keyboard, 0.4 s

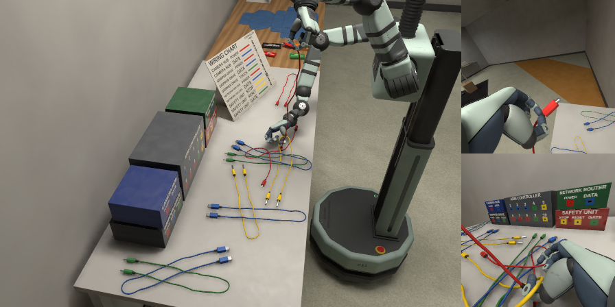R 175 1028 1266, -12 57 -82, -99 0 14, 14, tips 14 20 91, 14 58 92, 5 37 62, -8 34 56. L 166 477 998, -45 85 -27, -51 0 86, 0, tips 14 -30 91, 16 -43 92, 5 -37 53, -8 -36 47. Base. Camera 1867, -1 65 76, 100 1 0

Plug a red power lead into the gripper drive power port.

R> x1
